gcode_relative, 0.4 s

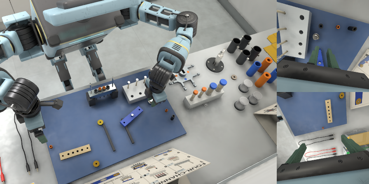R 513 -320 243, 0 1 -100, 99 -10 0, 110. L 547 150 92, 0 0 -100, 100 -9 0, 25. Base. Camera 943 -278 1066, -41 34 -85, 50 86 11

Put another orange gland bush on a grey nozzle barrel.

T2 G91 G1 X38.4 Y58.7 Z-29.2
